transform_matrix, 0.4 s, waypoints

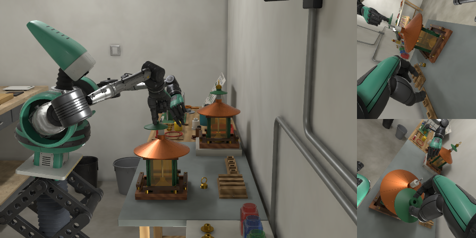R 420 -109 315, 0 0 -100, 8 100 0, 10, tips 15 29 124, 16 64 125, 7 44 67, -10 41 59, -21 40 54. L 498 292 203, 42 -21 -89, 22 97 -13, 25, tips 15 -19 125, 16 -75 126, 7 -43 74, -10 -40 66, -21 -40 59. Base. Camera 573 -1692 700, -4 97 -23, 100 4 -1
right matrix: -0.996 0.084 0.002 0.420 0.084 0.996 -0.004 -0.109 -0.002 -0.004 -1.000 0.315; gripper: 0.010; thumb: 0.015 0.029 0.124; index: 0.016 0.064 0.125; middle: 0.007 0.044 0.067; ring: -0.010 0.041 0.059; little: -0.021 0.040 0.054
left matrix: -0.884 0.216 0.415 0.498 0.139 0.968 -0.208 0.292 -0.447 -0.126 -0.886 0.203; gripper: 0.025; thumb: 0.015 -0.019 0.125; index: 0.016 -0.075 0.126; middle: 0.007 -0.043 0.074; ring: -0.010 -0.040 0.066; little: -0.021 -0.040 0.059
base: 0.000 0.000 0.000

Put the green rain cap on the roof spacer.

right matrix: -0.996 0.084 0.002 0.428 0.084 0.996 -0.001 -0.028 -0.002 -0.001 -1.000 0.360; gripper: 0.000; thumb: 0.016 0.034 0.123; index: 0.016 0.060 0.124; ring: -0.010 0.041 0.060
left ring: -0.010 -0.041 0.066
